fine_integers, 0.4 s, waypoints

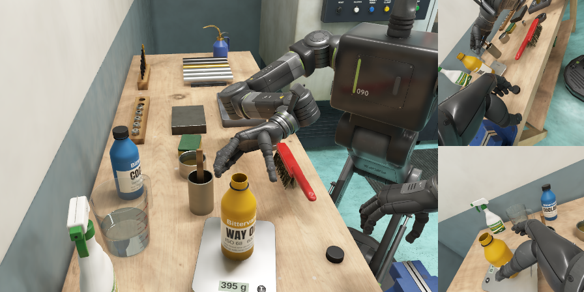R 627 -85 180, 78 39 -49, 47 -88 4, 96, tips 16 -12 123, 21 106 124, 4 106 126, -12 107 121, -28 103 103. L 527 200 116, 0 0 -100, -11 99 0, 56, tips 15 -11 124, 21 -82 126, 3 -82 125, -12 -82 121, -28 -85 109. Camera 1147 271 642, -65 -54 -53, -63 77 -1
62738,-8510,18026,-24593,-6365,-14595,9600,1551,-1227,12302,2075,10584,12411,440,10615,12571,-1227,10691,12125,-2794,10281,10312,52710,20007,11613,1705,-31351,-22,5623,1469,-1095,12440,2119,-8192,12558,345,-8246,12533,-1208,-8245,12145,-2753,-8501,10931

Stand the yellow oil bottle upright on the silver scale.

62517,-8553,19014,-24610,-6371,-14580,9600,1557,-1228,12313,2071,10636,12394,445,10635,12568,-1222,10711,12119,-2838,10461,10272,52700,20018,11627,1704,-31351,-16,5629,1475,-1104,12442,2116,-8210,12559,348,-8263,12536,-1204,-8250,12141,-2749,-8519,10870
